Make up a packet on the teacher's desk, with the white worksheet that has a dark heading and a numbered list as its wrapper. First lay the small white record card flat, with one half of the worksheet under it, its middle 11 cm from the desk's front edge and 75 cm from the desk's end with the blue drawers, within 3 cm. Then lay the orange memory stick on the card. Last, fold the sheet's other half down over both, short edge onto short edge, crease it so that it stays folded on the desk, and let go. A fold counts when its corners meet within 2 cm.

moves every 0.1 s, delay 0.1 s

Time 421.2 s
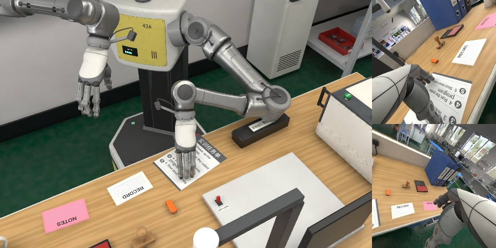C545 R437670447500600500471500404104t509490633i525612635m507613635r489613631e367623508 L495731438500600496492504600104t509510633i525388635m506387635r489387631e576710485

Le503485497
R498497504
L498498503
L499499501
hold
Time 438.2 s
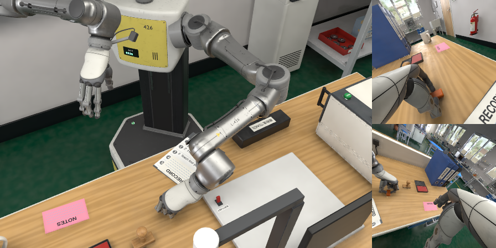C545 R438670446500600500471500404104t509490633i525612635m507613635r489613631e366622508 L486734396487597521586501551006t517465622i518434623m507453572r489456564e565672468

R499483501e501485498 L499482501t500493498m500500497r500499498e496483498
R500475502e501479498 L499474502e497477498
R500472502e502477499 L500471502t500493498i501507497m500499498r500499499e497477498
R499472502e502478499 L500471501e497478498
R499476501e501480499 L499475501e497480498
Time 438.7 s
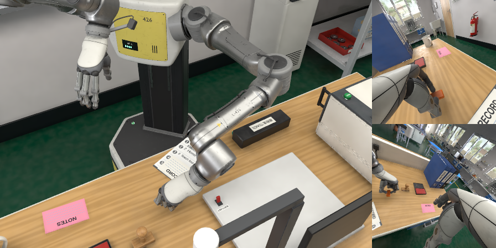C545 R438659446500600500471500404104t509490633i525612635m507613635r489613631e367614508 L486723396487597521586501551005t517465622i519435623m507452568r489454561e565663468

R499480501e501482498 L499479501t500492498m500499499r500499499e497482498
R499481501e501482498 L499481501e497483498
R499485502e500484497 L500485502e496484497
Re500492497
Lt500492497i501506498
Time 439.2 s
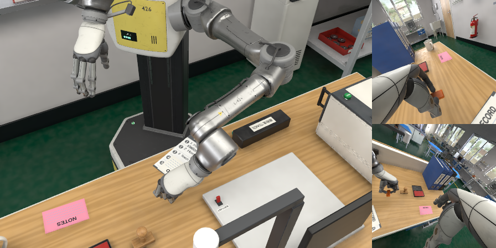C545 R438649446500600500471500404104t509490633i525612635m507613635r489613631e366603508 L486714396487597521586501551006t517465623i519435623m507451567r489453560e565653468

L499500501
hold
Lt500491497i501508497
L499498503
L499501510500498500500
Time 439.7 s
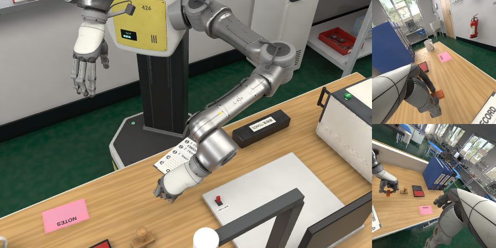C545 R438650446500600500471500404104t509490633i525612635m507613635r489613631e366602508 L486714396487597521586501551006t517465622i518435624m507451567r489453560e565652468

L499505518500495500500
L500509530499490499500
L499513541499487499500t500491497
L499515548500486500500t500491497
L498516547500487501500t500491497
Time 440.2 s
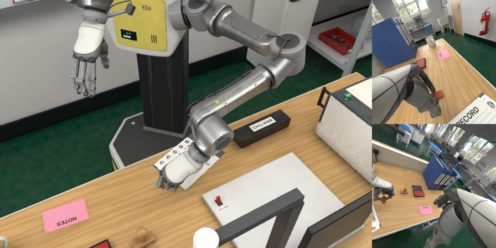C545 R438650446500600500471500404104t509490633i525612635m507613635r489613631e366602508 L486719410485597518578500563006t517465623i518435624m507451567r489453560e573649475

L498517540500489501500t500491497
L498517530500492501500t500491497
L498518519501495501500t500491497
L498517511t500491497
R499499501 L499514506t500491497i501507497
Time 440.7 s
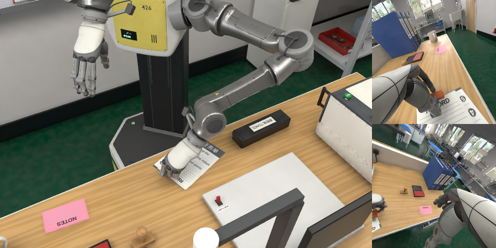C545 R438650446500600500471500404104t509490633i525612635m507613635r489613631e366603508 L485728425482597516567501574006t517465623i518435624m507451567r489453560e582651483

L499510504t500491497
L500507503t500491496
L499503502t500491496
L500502501t500492497
Lt500492498
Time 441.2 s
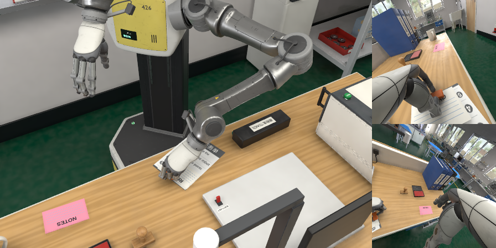C545 R438650446500600500471500404104t509490633i525612635m507613635r489613631e366602508 L485732426481597516567501574006t517464621i518434624m507451567r489453560e582655483

Lt500492498
Lt500492498
L499499501t500492498i502509497
Lt500492498
Lt500492498
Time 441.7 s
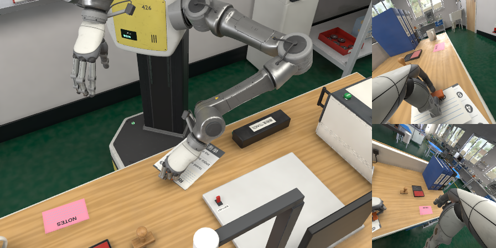C545 R438650446500600500471500404104t509490633i525612635m507613635r489613631e366603508 L485732426481597516567501574005t517464622i519434624m507451567r489453560e582655483

Lt500492497
L499499501t500492497
Lt500492497
Lt500492497
Lt500492498
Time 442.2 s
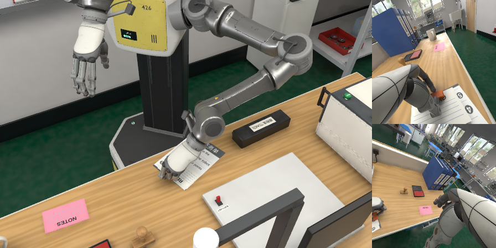C545 R438650446500600500471500404104t509490633i525612635m507613635r489613631e366603508 L485732426481597516567501574005t517464622i519435624m507451567r489453560e582655483

Lt500493498i501507497
R501505503499498500500 Lt500497499i500503498
R504514505498494499500 Lt500501500i500499500
R507527507496489499500
R510539509495485498500 Lt500501500i500499500
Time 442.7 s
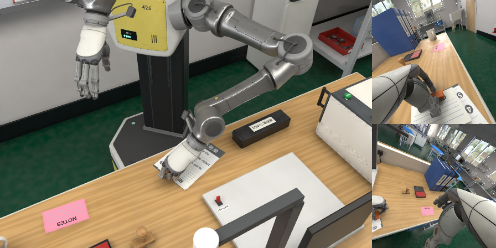C545 R440654447500600498477498403104t509490633i525612635m507613635r489613631e365604508 L485732426481597516567501574006t517464622i519434624m507451567r489453560e582655483

R513546511494483498500 L500497502t500502500i500498500
R513548512494481498500 L501494502t500501500i500499500
R514548512493481498500 L503488508498500501500t499504500i499496500m500500501r500501501
R513548512493481498500 L506483516496500503500t499507500i499493500m500501506r500502505
R514548512494481498500 L512482529493500506500t498510500i498491499m500502508r500503507
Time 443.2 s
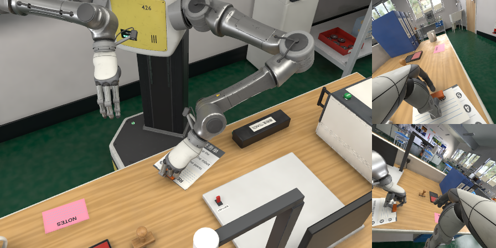C545 R448680452505599487512486402104t509490633i525612635m506613635r489613631e357619504 L487728429480597513567504574012t517469622i518429624m507452569r489454561e586652486

R513548512494481498500 L517485542490500509500t498511500i498490499m500502508r500503507
R512544511494483498500 L518490546489500510500m500500506r500501506
R510536509495485498500 L515495543491501509500i499496500m500500505r500500504e524502541
R508533507496487498500 L512499538493501507500e519503535
R507531506496488498500 L510502536494501506500i500499500r500500501e516508533
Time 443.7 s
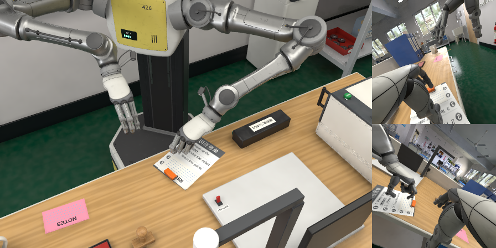C545 R454702456513597480540477411104t509490633i525612635m506613635r489613631e354636501 L494723448466594496565526572027t515479622i517419623m507453580r489457570e600652508

R507528507496489498500 L510504534495501506500r500500501e516513534
R507527507496490499500 L510506534495501506500e514519535
R507527506496490499500 L510506533495501506500
R509533507496488499500 L512509535495501506500
R511538507495486498500 L513512536495500506500
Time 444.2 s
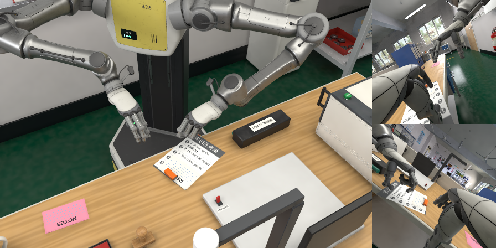C545 R459717459519595477556470423104t509490633i525612635m506613635r489613631e352649500 L499726465457589488562539568028t515480622i517419623m507453580r489457571e608663529

R513537502496488498500 L512517529495500505500
R515532496497492499500 L508523518
R516526490498496499500 L503524506499500501500
R514521488 L498520497
R509516492 L492511491
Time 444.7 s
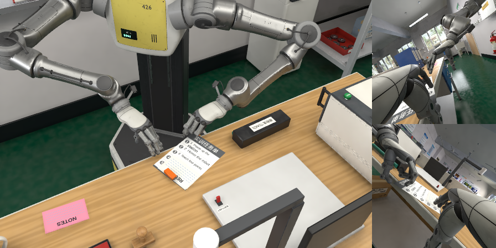C545 R466732457523594475565466432104t509490633i525612635m506613635r489613631e356661498 L503735472453587483560546566028t515480622i517419623m507453580r489457571e609679545

R504512497500500500500 L488503486
R500509500 L488499487
R499506501 L491498490
L495498495
R500501501
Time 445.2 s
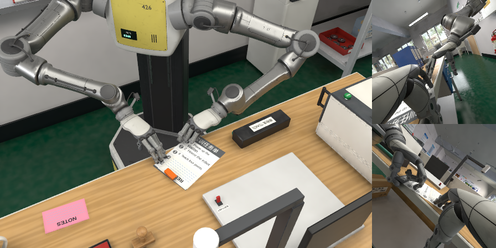C545 R468738455524594475565466432104t509490633i525613635m506614635r489613631e359666497 L498737466453587483560545566028t515480622i517419623m507453580r489457571e607682536

R500501501
Rm500498501
Ri500498501
hold
Rm500497501
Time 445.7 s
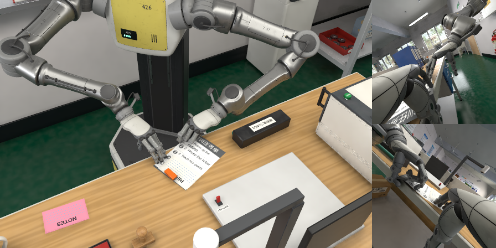C545 R468738455524594475565465433104t509490633i525613635m506614635r489613631e359667497 L498737466453587483560545566028t515480622i517419623m507453580r489457571e607682535

L499497501
Rm500497500 L499493501
L499488500
Rm500497500 L500483498
L503481494500500501500
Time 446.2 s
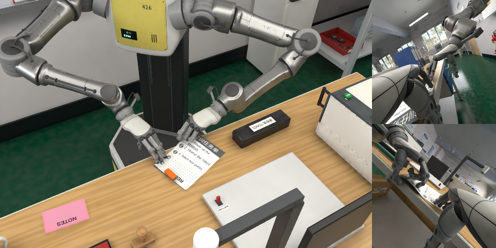C545 R468738455524594475565465433104t509490633i525613635m506613635r489613631e359667497 L497733465453587483560545566028t515480622i517419623m507453580r489457571e607678534

L508482489
L512484484
L514485481
Ri500498501 L514486479
Rm500497501 L512486479
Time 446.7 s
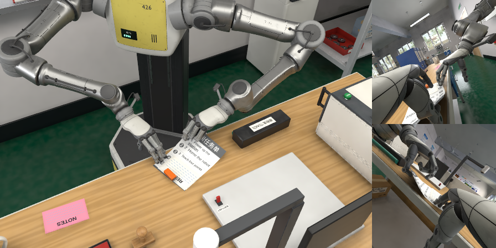C545 R468738455524594475565465433104t509490633i525613635m506613635r489613631e359667497 L503725458452586484560546566028t515480622i517419623m507453580r489457571e608672533

L507484479
L501482479
L494481480
L488481480
Ri501498501m501496501 L483484481
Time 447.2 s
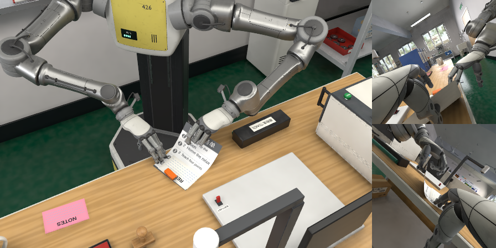C545 R468738455524594475565465433104t509490633i525613635m506613635r489613631e359667497 L503716445452586484560545566028t515480622i517419623m507453580r489457571e606663523

L481487481
R499500502 L482491482
R499497502 L483494484
R498494502 L485498486
R496490503 L487500489
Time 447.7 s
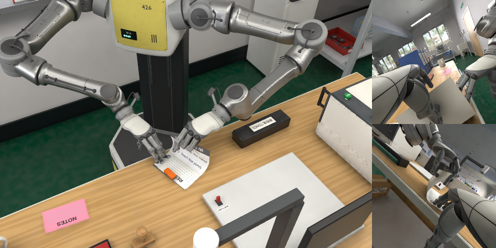C545 R468737455524594475565465432104t509490633i526610636m507611636r489613631e359667497 L495713437452586484560545566028t515480622i517419623m507453580r489457571e602660512

R492488504i499502499m499502499 L489502491
R487489507i499503499m499503499 L489503492
R482491508 L490505492
R480492507 L490508492
R483493503 L490510492
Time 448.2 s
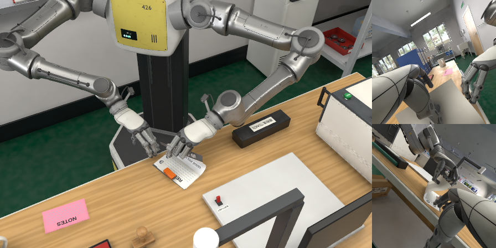C545 R462732457524594475565466432104t509490633i525611635m506612635r489613631e354662499 L489715431452586484560546566028t515480622i517419623m507453580r489457571e598662504

R489494500 L491511491
R493495498 L491513492500499500500
R495495498 L492515494
R495495498 L494515496
R495495497 L496514498
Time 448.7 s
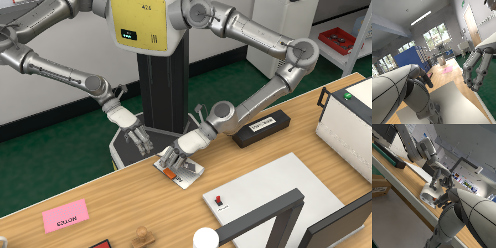C545 R457730456524594476565466432104t509490633i525612635m506612635r489613631e349657501 L484723426452586484559545566028t515480622i517419623m507453580r489457571e594671498

R498496495 L498511500
R503497493 L499507501
R510499489e515494491 L500504501
R516501485
R517502486
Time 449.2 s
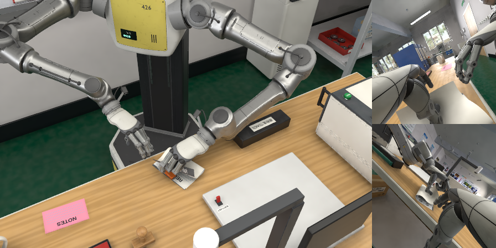C545 R460729451524594476565466432104t509490633i525612635m506612635r489613631e354654498 L484727426452586484559546566028t515480622i517419623m507453580r489457571e593675498

R513502489
R507500494
R503499498
hold
hold
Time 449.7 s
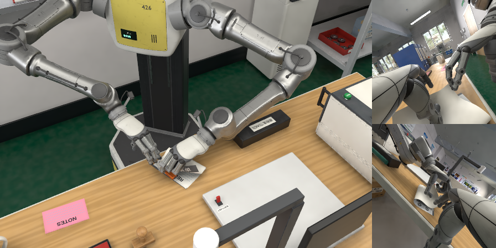C545 R464730447523594476565466432104t509490633i525612635m506612635r489613631e359654496 L484727426452586484559545566028t515480622i517419623m507453580r489457571e593675498

hold
hold
R499499502
hold
R499498502
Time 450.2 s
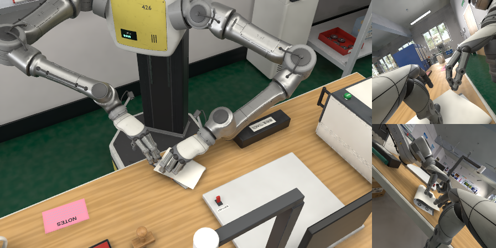C545 R464730448524594476565466432104t509490633i525612635m506612635r489613631e359655496 L484727426452586484559545566028t515480622i517419623m507453580r489457571e593675498

hold
hold
hold
L498499502
L497499503
L496499505e498497496
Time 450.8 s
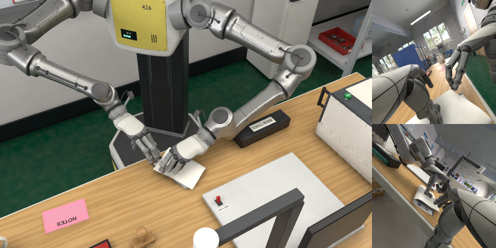C545 R464730448523594476565466432104t509490633i525612635m506612635r489613631e358654496 L483727426452586484559545566028t515480622i517419623m507453580r489457571e593675498

L495499506e498498496
L495499506
L496498505
hold
hold
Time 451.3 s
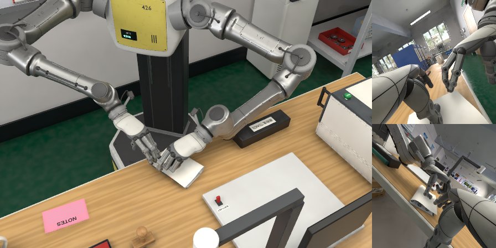C545 R464730448524594476565466432104t509490633i525612635m506612635r489613631e359654496 L482727428452586483559546566028t515480622i517419623m507453580r489457571e593674497

hold
R500502499
R500505498
R501508497
R501510498
R500508499 L499495501
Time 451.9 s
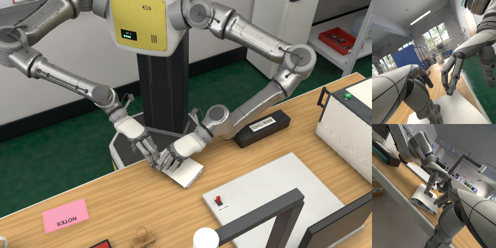C545 R465733446524594476565466432104t509490633i525612635m506612635r489613631e360657496 L482727428452586484559545566028t515480622i517419623m507453580r489457571e593674497

R499505500 L500490502t500502501i500498501
R499502501 L504485506502500498500t499506504i500495504
L510484512505499495500t498509507i500492507
L519486519509498492500t497511510i500493509
L526490525512498489500t498512508i500490508
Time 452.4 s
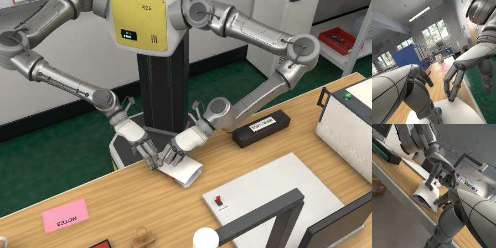C545 R465735446524594476565466432104t509490633i525612635m506612635r489613631e360659496 L486722433458590489561537570041t513489630i516410631m507453580r489457571e594658497

L530493528514498488500t499507504i500492505
L530495527514497488500t499504501e498446512
L526499525514497487500t500500499i500499500e497461510
L521506525515499487500t500501500e495472504
L515510521514501488500t500500501e494481497
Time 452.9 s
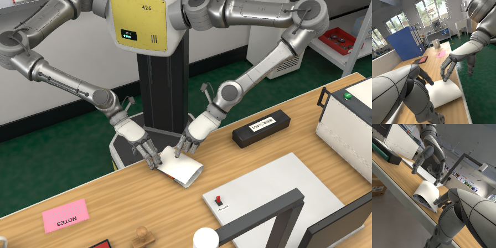C545 R465735446524594476565466432104t509490633i525612635m506612635r489613631e360659496 L500720445475597508562510578052t511496633i516403636m507453580r489457571e594635503

L510512517512501490500t500500501e493489492
L505515511507501493500t500499500
L501518505503501496500
L500519502
L499517501
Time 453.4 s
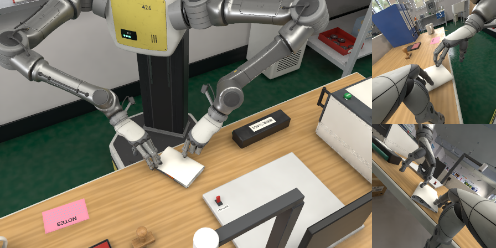C545 R465735446524594476565466432104t509490633i525612635m506612635r489613631e360659496 L505728451486597522563491577051t511495634i516403635m507453580r489457571e592631501

L499511501
L500505501
L500505502
Li500499500
hold
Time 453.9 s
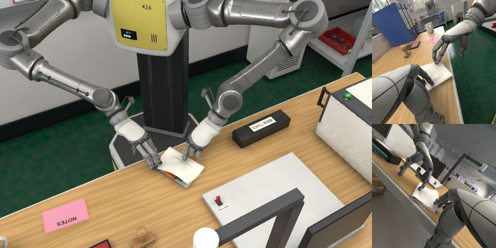C545 R465735446524594475565466432104t509490633i525612635m506612635r489613631e360659496 L504731451486597521563493577051t511495634i517403635m507453580r489457571e592634499

Li499498500
R500499501
hold
hold
Li499497500
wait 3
Li499496500
hold
L500502501
L500497501i499496500
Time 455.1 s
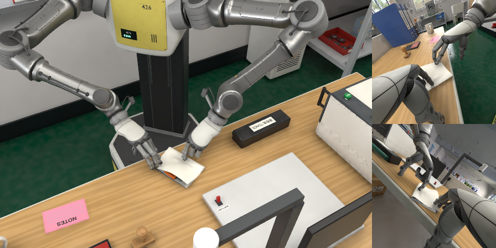C545 R465735446524594476565466432104t509490633i525612635m506612635r489613631e360659496 L504731451486597520563493577051t511495634i516403636m507453580r489457571e592634499

L497490502
L493483506
L488482512501499499500i500502500
L481489519501499499500i501503500
L479499520
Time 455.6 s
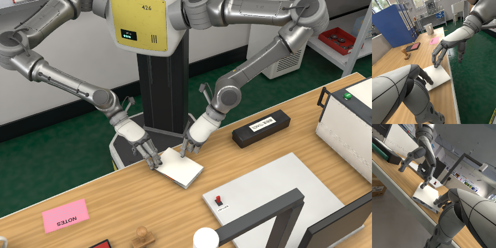C545 R465735446524594476565466432104t509490633i525612635m506612635r489613631e360659496 L502726453487597522562491578053t511495634i515400636m507453580r489457571e592632500

L485509514501500499500
L493514508501500500500
L498515504
L500513502
L499507501
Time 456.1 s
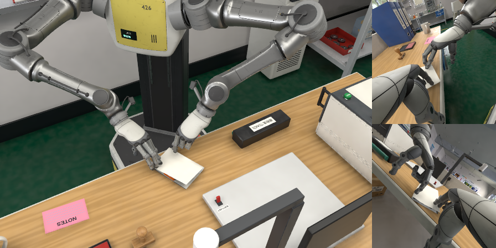C545 R465735446523594476565466432104t509490633i525612635m506612635r489613631e360658496 L496731459487596523562490578051t511495634i516403636m507453580r489457571e591636496

L500506502
hold
hold
Li500498500
hold
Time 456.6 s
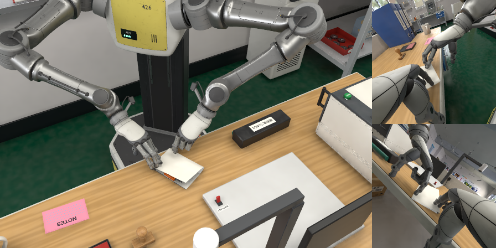C545 R465735446524594476565466432104t509490633i525612635m506612635r489613631e360659496 L496731459486597521562492578051t511495634i516403635m507453580r489457571e591637496

L499503502
L499497502e494493495
L501490500
L505483495
L513483490
L523488483i500501500
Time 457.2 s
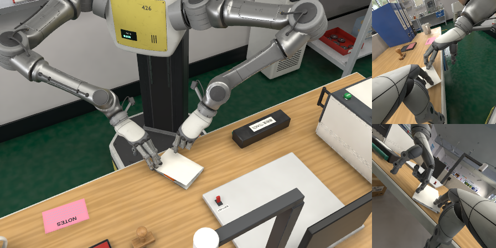C545 R465735446524594476565466432104t509490633i525612635m506612635r489613631e360659496 L498727457487596523562490578052t511495634i516402635m507453580r489457571e591632499

L530495477
L532499475500500499500
L527502479
L518508487
L509513494
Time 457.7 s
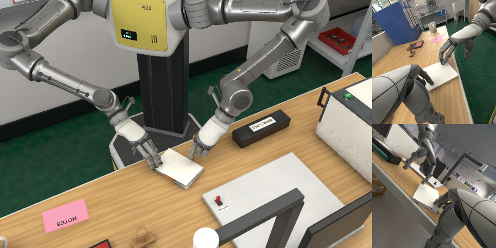C545 R465735446523594476565466432104t509490633i525612635m506612635r489613631e360659496 L512726446487596523562490578052t511495634i516402635m507453580r489457571e593629502

L503515499
L500513501
L499508502
L500506502
Li500499500
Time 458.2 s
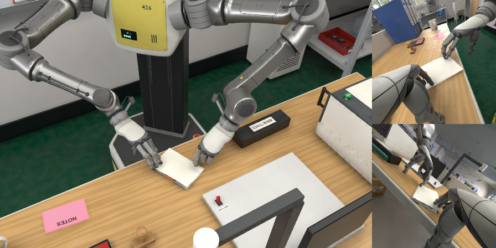C545 R465735446524594475565466432104t509490633i525612635m506612635r489613631e360659496 L514731445487597522562490578051t511495634i516403635m507453580r489457571e592631501

hold
Li500498500
Li499497500
R500498501 L500504502
R499495501 L499500502
R498489501 L499494502i499497500
R496483503 L499485502i499497500
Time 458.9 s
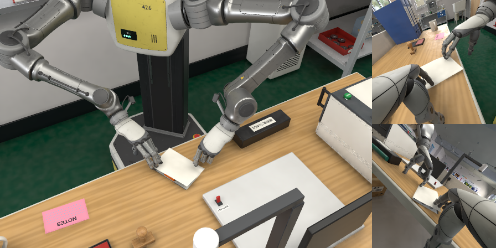C545 R465734446524594476565466432104t509490633i525612635m506612635r489613631e360657496 L514731445487597522562491578052t511495634i516402635m507453580r489457571e592630501

R491476508 L500476503i500499500
R482472516 L501468506i500501500
R473469523 L503462508
R468469527 L506457511
R468471526 L508455512
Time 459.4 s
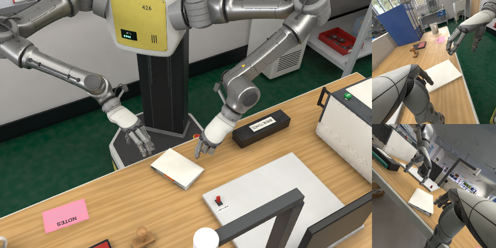C545 R456721453524594475565466432104t509490633i525612635m506612635r489613631e348645503 L515716446487597523562490578052t511495634i516402635m507453580r489457571e596627512

R475477521 L509455513
R484485513 L508459511
R493493506 L506469508
L503481505
R499501501 L501491503
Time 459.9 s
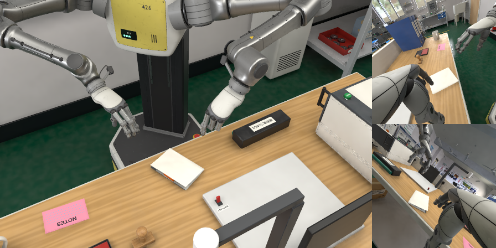C545 R447712460524594475565466432104t509490633i525612635m506612635r489613631e341639509 L519698451487597523562490578052t511495634i516402635m507453580r489457571e601627523

hold
hold
hold
hold
hold
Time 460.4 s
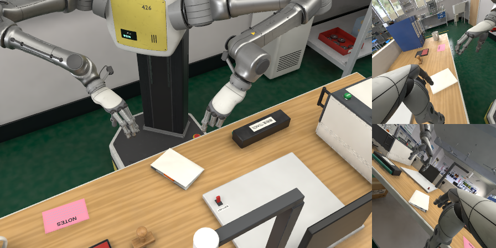C545 R447712460523594476565466432104t509490633i525612635m506612635r489613631e341639509 L520696452488596523562489578052t511495634i516402635m507453580r489457571e601627524

hold
hold
hold
hold
hold
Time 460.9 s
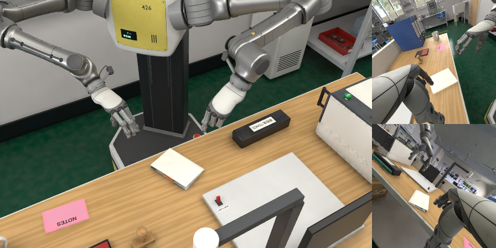C545 R447712460523594476565466432104t509490633i525612635m506612635r489613631e341639509 L520696452488596523562489578052t511495634i516402635m507453580r489457571e601627524

done
